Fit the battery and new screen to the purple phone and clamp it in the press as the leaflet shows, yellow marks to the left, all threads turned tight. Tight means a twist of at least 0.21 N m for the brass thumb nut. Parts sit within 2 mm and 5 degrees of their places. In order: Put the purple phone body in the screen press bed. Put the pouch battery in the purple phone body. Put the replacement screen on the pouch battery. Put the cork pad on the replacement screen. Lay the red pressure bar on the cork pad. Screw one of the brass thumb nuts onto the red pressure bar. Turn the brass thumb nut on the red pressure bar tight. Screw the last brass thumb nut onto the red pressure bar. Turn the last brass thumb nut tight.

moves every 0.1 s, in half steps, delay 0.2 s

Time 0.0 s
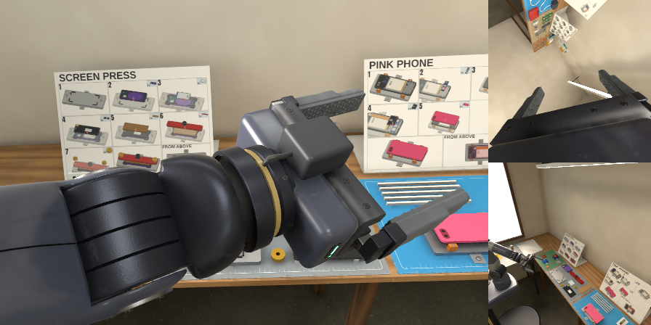C537 R532542311588506548456471585110e438491229

hold
B504500500
B513500500
B527500500
B539499500
B549499500
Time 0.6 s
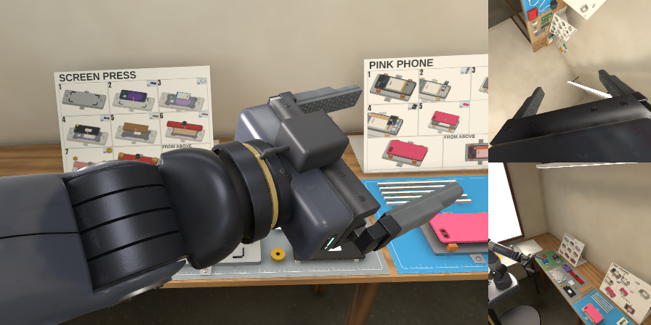C537 R532542314588506548456470585110e437491231

B556499500
B561499501
B563499501
B561499500
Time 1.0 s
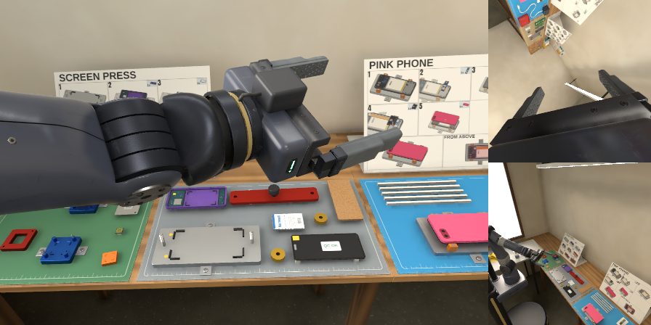C537 R528542336588506548456470585110e434491251

B557499500
B549499500
B538499500
B526500500
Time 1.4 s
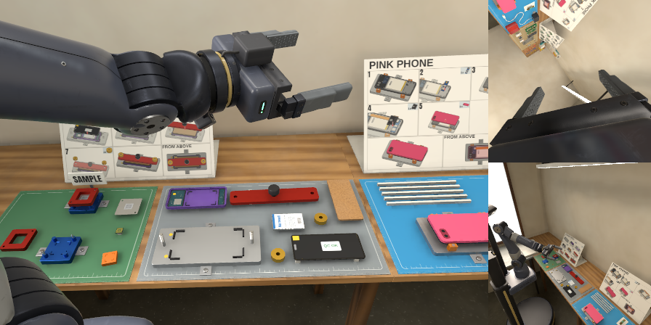C537 R523542363588506548456471585110e429491277

B513500500
hold
hold
hold
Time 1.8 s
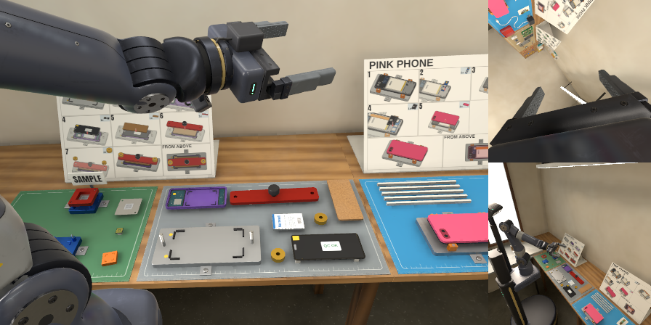C537 R521542372588506548456471585110e426491289

hold
hold
R500506500
R500518500e500518500
R500532500e498536498
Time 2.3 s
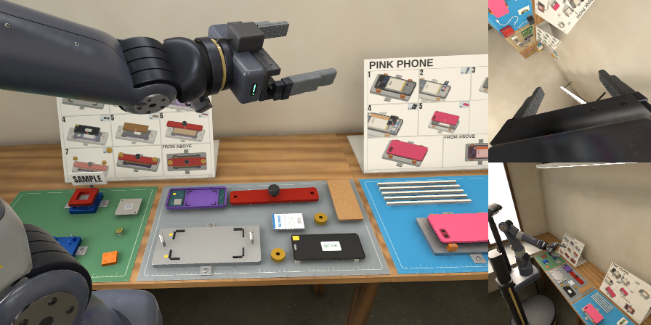C537 R521542371588506548456471585110e426491289

R500544500e500542502
R502552500e505540507
R502550502e505540505
R500542502e500542500
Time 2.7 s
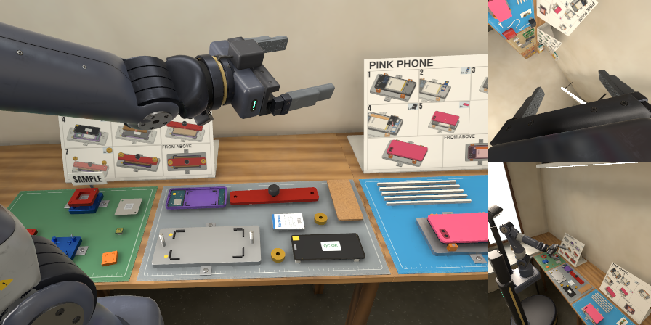C537 R521549371588506548456471585110e427496289

R500538500e500542498
R500540500e500540500
R500540500e500540498
R500540500e500540498
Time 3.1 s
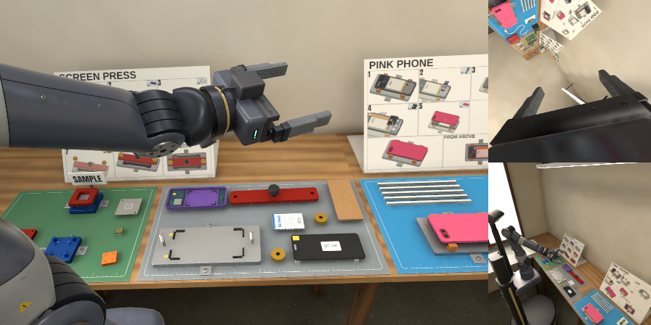C537 R521559371588506548456471585110e427505290

R500534500e497542496
R500522500e493538491
Re495522493
hold
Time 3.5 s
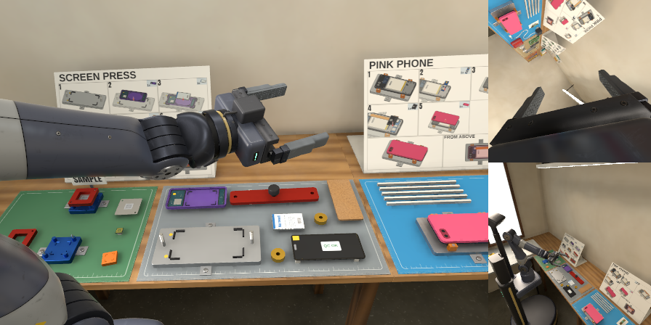C537 R521567371588506548456471585110e427514290

hold
hold
hold
R503488506507502505500
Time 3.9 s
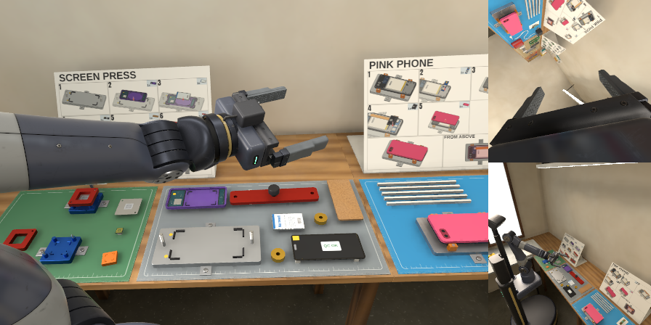C537 R521568371588506548456470585110e426517289

R504474512516504512493
R504468514525506517500
R506472515529506520500
R505478518530506522493
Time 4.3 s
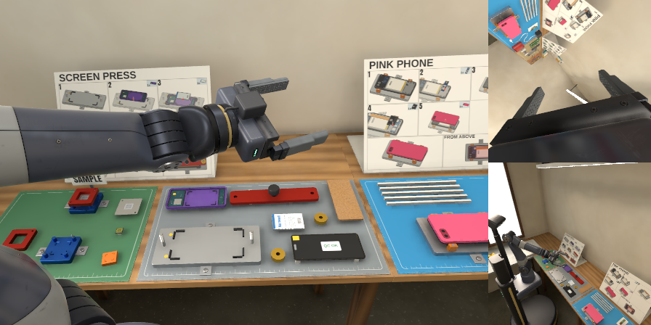C537 R522565373588508547460461583105e426517288

R505482518529508520500
R503484518529510520493
R503488518530508522500
R502492516530508522497
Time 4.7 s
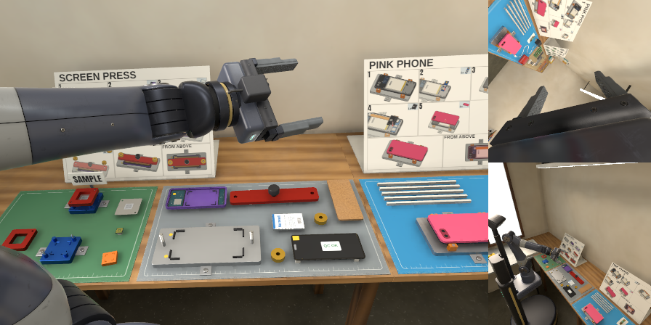C537 R523560376589511544472438573091e427517287

R501494518529510520500
R499494518527510520500
R499498518528510522500
R498500516530510522500
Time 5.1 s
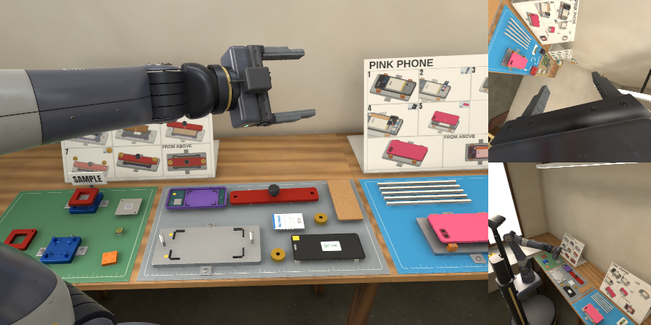C537 R523558379590515541486422561085e429516289

R497502519529512520500
R495504519527512520500
R495506519528512522500
R492508517528512522500
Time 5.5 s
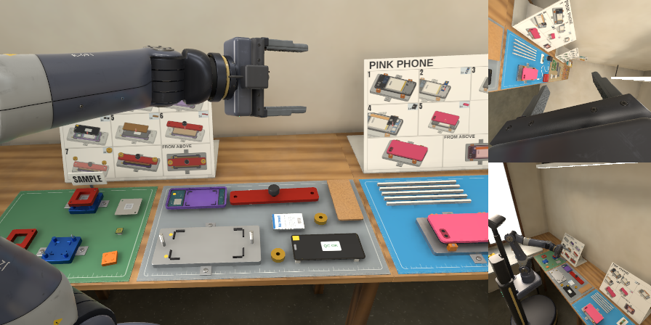C537 R522558384590522537506409540085e431516292

R492510517528514522500
R491514520528514522500
R488516518525514521500
R487516518525514521500
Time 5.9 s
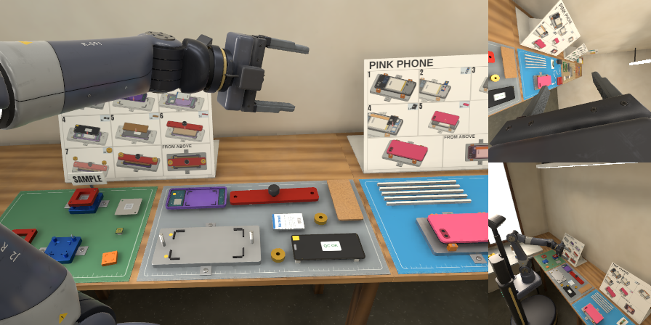C537 R520560388589530534525405519085e434515295

R487520518526516522500
R485522518526516522500
R483524519525516521500
R482526517525518521500
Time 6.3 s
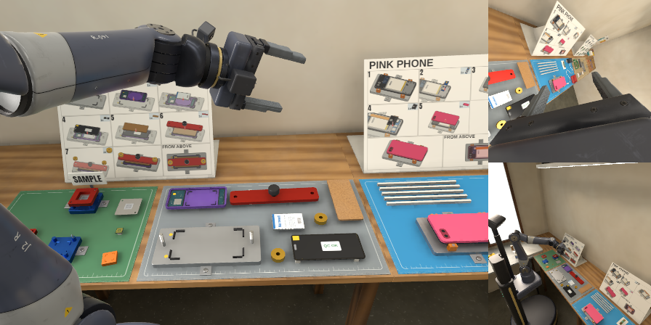C537 R517564392587538531541409496085e436515299

R480528517526518522500
R478530517523518521500
R476532518523520521500
R474536518523520521500
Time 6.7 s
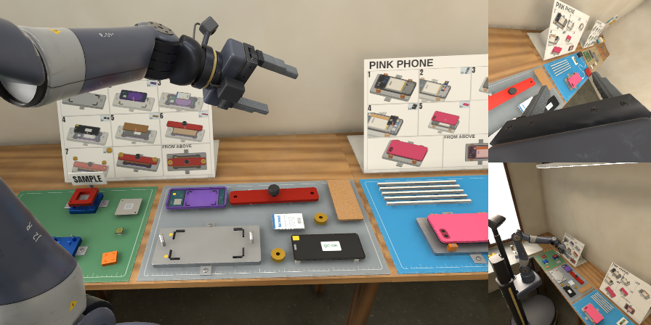C537 R513570396584546527553419474085e438515304

R472536516521520521500
R470538517522522523500
R470538517521522521500
R468542515521522521500
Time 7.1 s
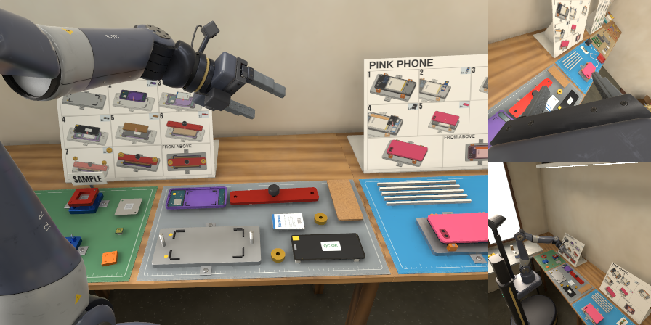C537 R507578400580555523559434452085e439515309

R466544513519522521500
R464546513517524522500
R460548516519524521500
R460548514517524520500
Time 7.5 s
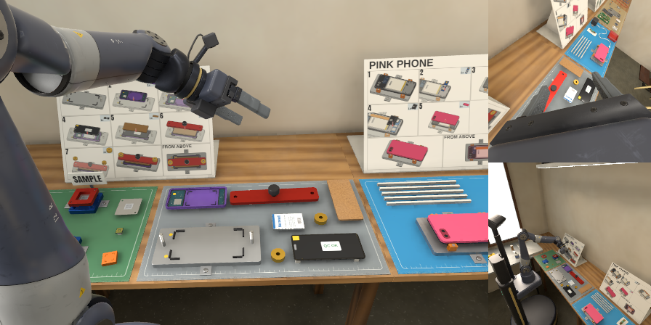C537 R500587403574564519558453433085e440516315

R457552512517526520500
R455552513515526520500
R453554511515528522500
R451556509515528520500
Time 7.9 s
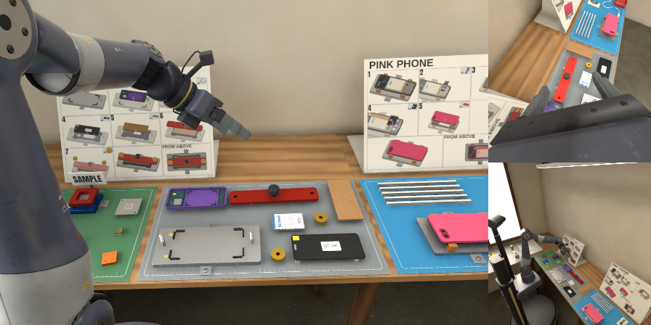C537 R490599406567573514549471418085e440517322

R449558510513528520500
R447560508511528521500
R447562508511530521500
R442564507511530519500
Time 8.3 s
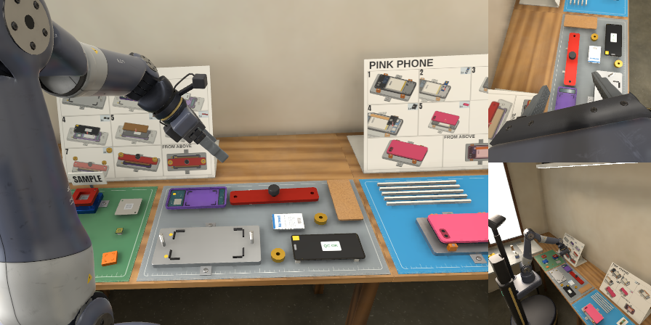C537 R481610408559580509535485408085e440520330

R442566507509530519500
R446566504507528517500
R452562503506524515500
R464548501506518511500
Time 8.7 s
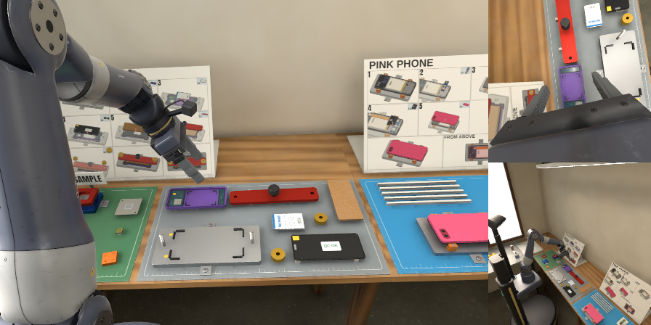C537 R467626411547588503512497401085e438523340

R478534499503512508500
R492516497
R498506498
hold
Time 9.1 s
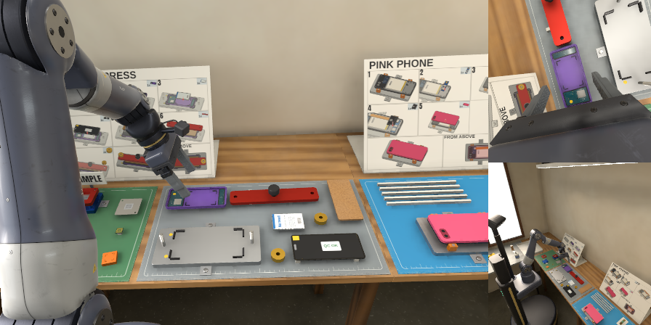C537 R460635411541591500500500400085e437526346

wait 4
R502498498
hold
hold
hold
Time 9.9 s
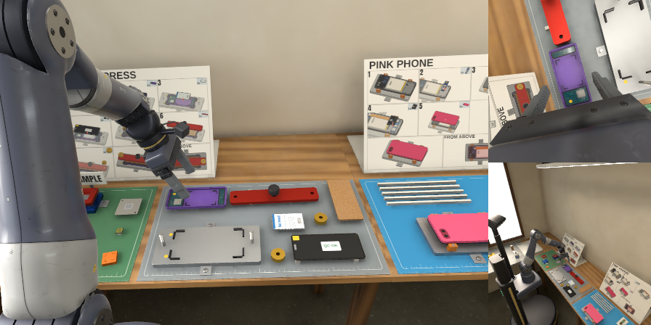C537 R460635411541591500500500400085e437527347

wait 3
R508518499
R514536500
R516542500
R516536500
R514530500
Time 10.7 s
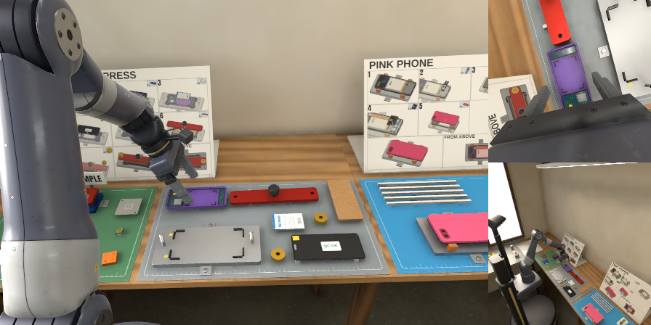C537 R462641411541591500500500400085e438528349

R510522499
R504510499
R502502498
hold
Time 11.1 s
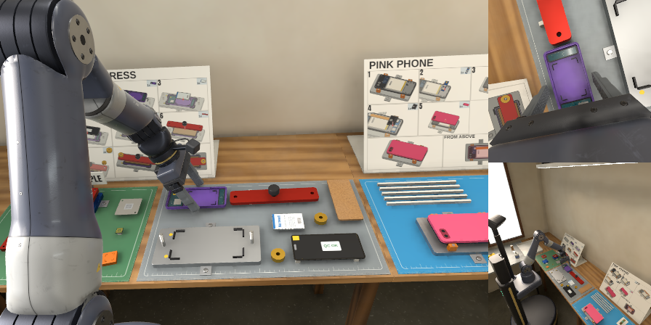C537 R464647411541591500500500400085e439531353

R502500498500498500493
hold
hold
R500498500500500500493
hold
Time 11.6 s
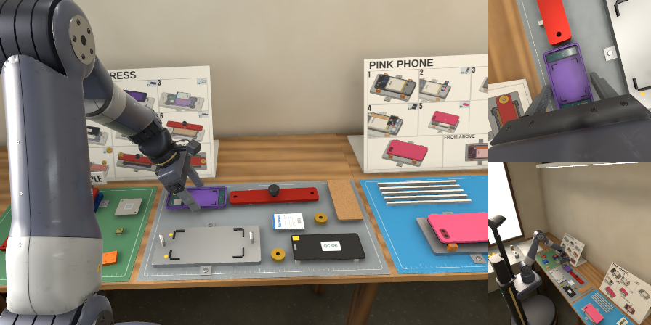C537 R464647411541591500501500400078e439531354

R500500498500500500493
R500500498
hold
hold
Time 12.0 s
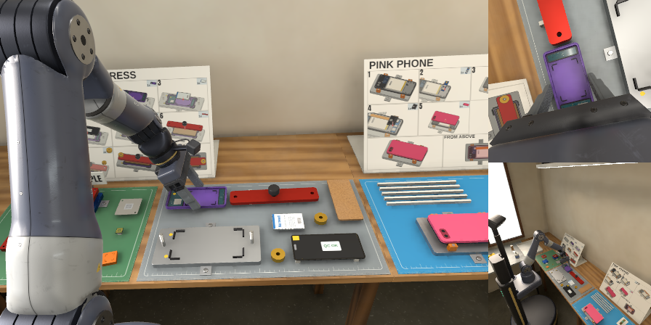C537 R464647411541591500501500400070e439531354

R500500498500500500493
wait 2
R502470498
R505440491
R511430464
R519438435
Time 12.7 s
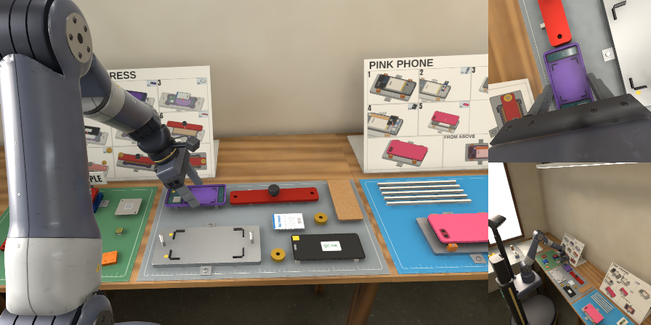C537 R464642411541591500501500400070e439530352

R525460411
R527486399
R527500393
R525508397
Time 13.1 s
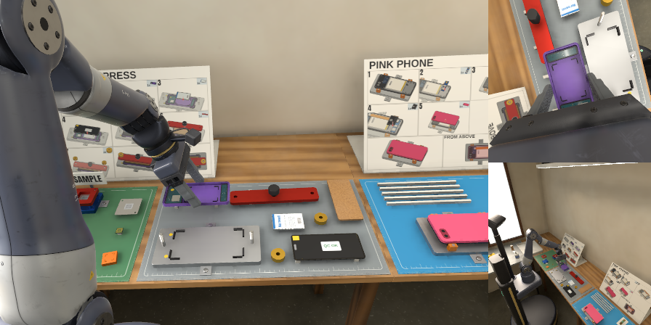C537 R469632395541591501501500400070e440521336

R522530418
R516552443
R508550471
R501536490
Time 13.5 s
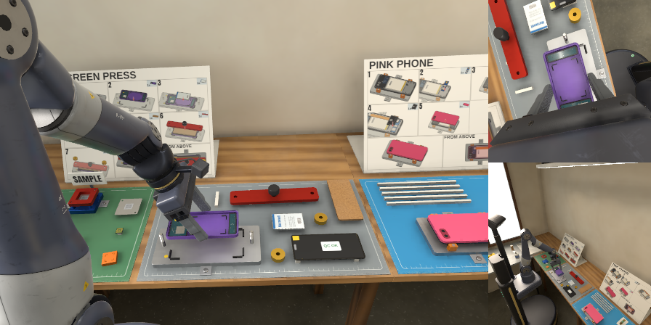C537 R473635377541591501501500400070e441517322

R500520498500500502500
hold
hold
hold
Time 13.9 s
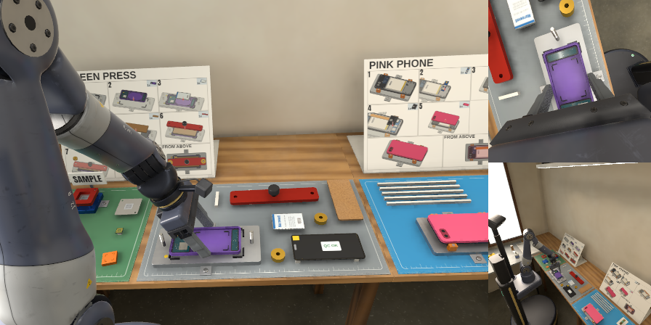C537 R474644373541591500501500400070e442519328

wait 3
R502502502
R505504503
R502508502
R500510500
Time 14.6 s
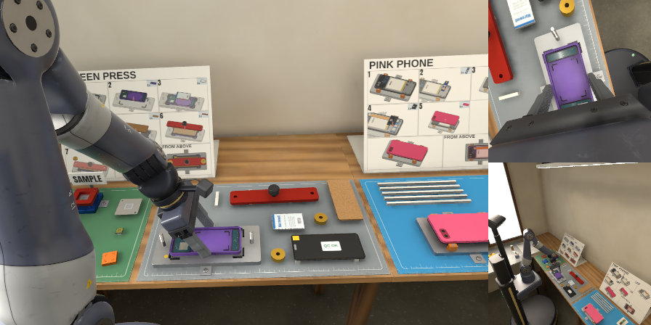C537 R475644374540591500501500400070e442519328

R500508498
hold
hold
hold
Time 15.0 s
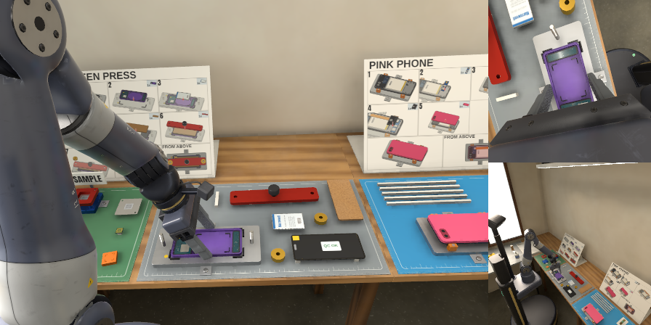C537 R475646374541591500501500400070e443520330

hold
hold
R500500500500500500510
hold
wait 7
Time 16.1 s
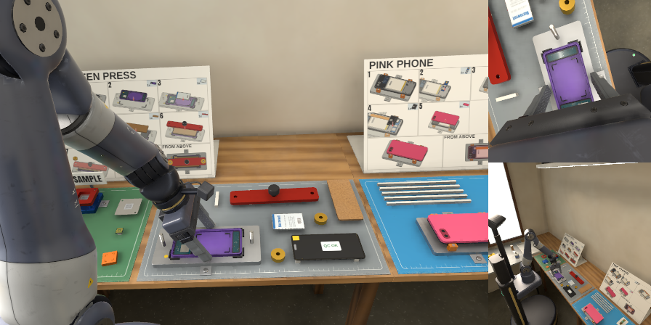C537 R475646374541591500501500400080e443520330

hold
R502480500500494500500
R502462502500488502500
R507454503501478506500
R515458504499468506500
R523464507499464506500
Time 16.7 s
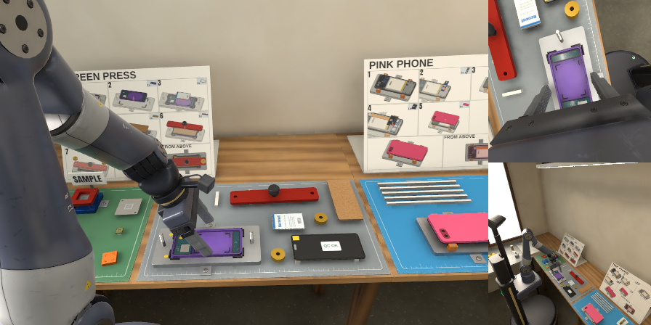C537 R475642374540592502505500400080e442518326

R531472507497464507500
R538482509497464507500
R542490510497464507500
R544496510499464504500
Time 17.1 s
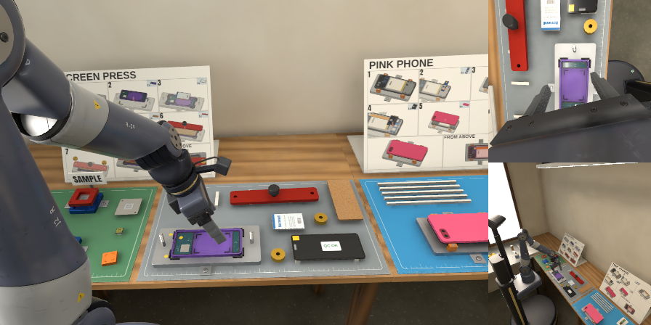C537 R481633375533594512533500406080e442516315

R546500509498464502500
R546500509498464500500
R546500509498462500500
R546500509500462500500
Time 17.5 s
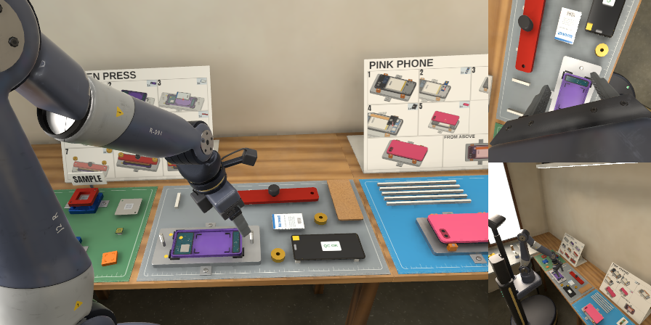C537 R491633377526595518557500418080e445516316

R544500510500464500500
R544500508502464500500
R544500510502462498500
R546498509502462498500
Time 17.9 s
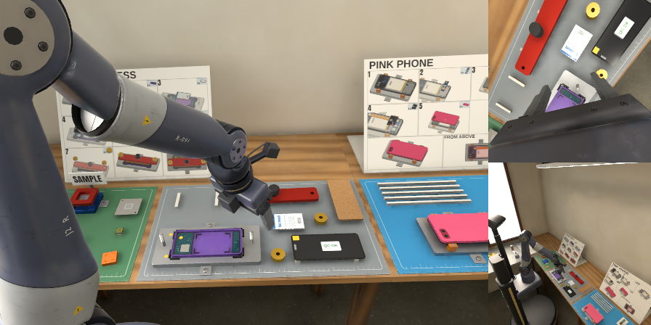C537 R499632379520595524575500434080e450517318

R544500510504464497500
R544504512506464497500
R541508514506464497500
R537518515506464499500
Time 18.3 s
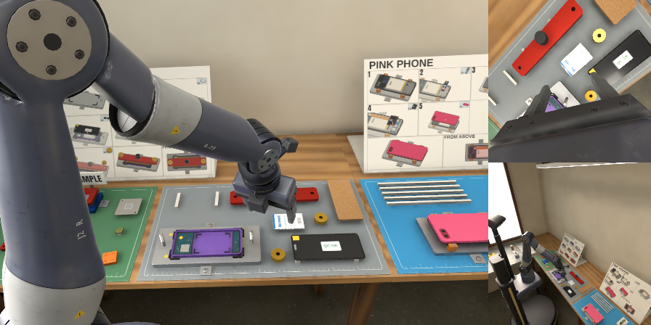C537 R509632381514594531590500457080e457519321

R529524518506464499500
R517528520506466499500
R507528517506472499500
R502524512506480499500
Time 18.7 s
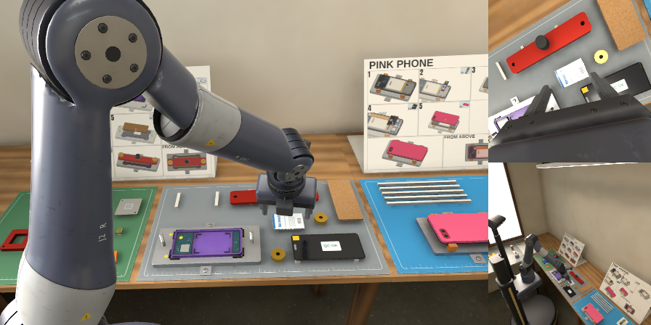C537 R518637386505592538599501486080e466523325

R499514506504488499500
R498506502502494500500
hold
hold
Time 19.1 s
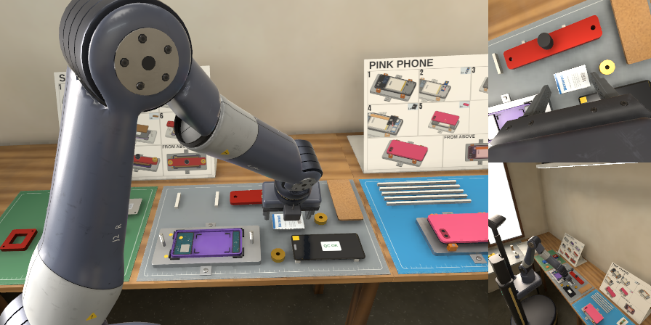C537 R518641388500591541600500500080e472526328

hold
hold
hold
R498500500
hold
R498500500
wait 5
R503510506500498500500
R508520513
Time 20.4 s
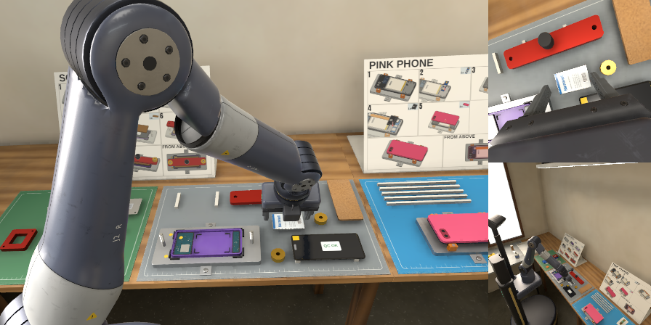C537 R518642388500591541600500500080e472526329

R506522515
R501516510
R501508504
hold
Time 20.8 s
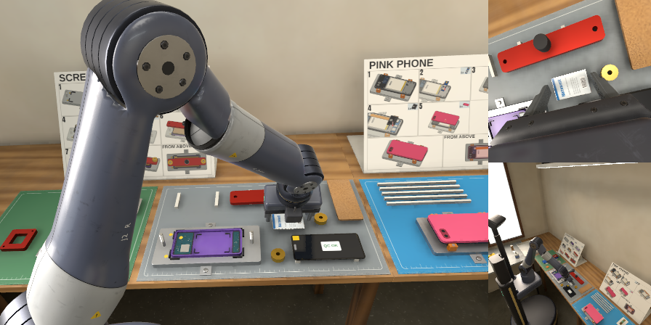C537 R519645390499591541600501501080e475529331

hold
R498500498500500498495
hold
R498500500500500500495
R500500500500500500495
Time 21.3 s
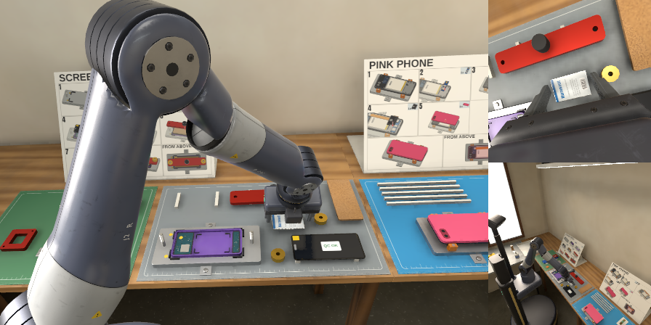C537 R519646391500591541600500501080e476529332

hold
R500498498500500500495
hold
R500500500500500500495
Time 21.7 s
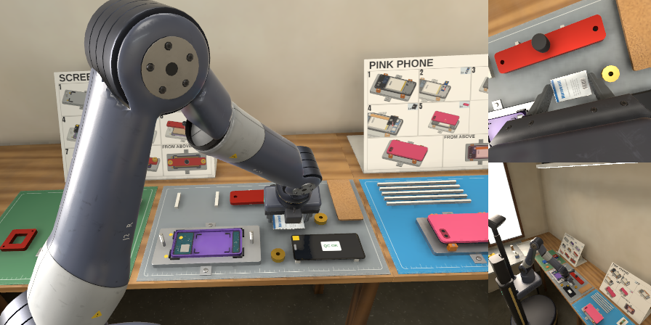C537 R519646391500591541600500501071e476529332

R498500500500500500504
hold
hold
hold
R500472500
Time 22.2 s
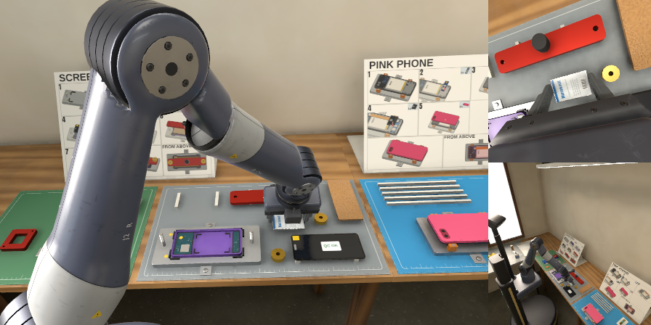C537 R519646391500591541600500501071e476529332

R493446497
R470434488
R444436480
R421458473
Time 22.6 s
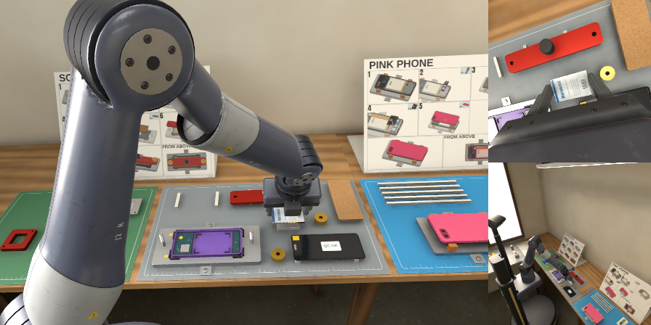C537 R518639390500591541600500501071e472527330

R410484469
R404496466
R402500464
R404506466
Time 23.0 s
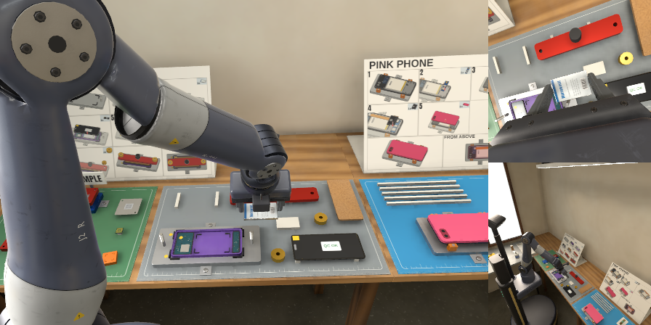C537 R503632385500591541600500501071e458519321

R410514467
R429532474
R455548484500502502500
R476548491
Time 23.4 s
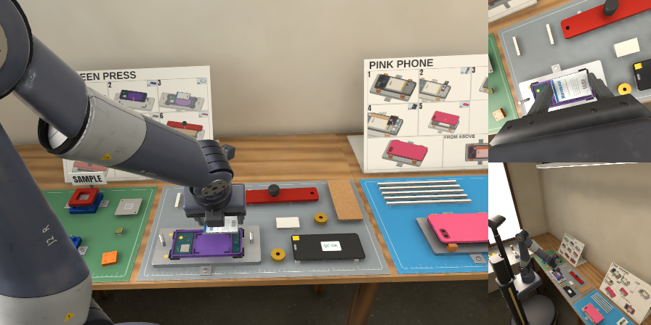C537 R481634377500591541600499501071e446516312

R492534497500500500500
R500518498
hold
R500500500
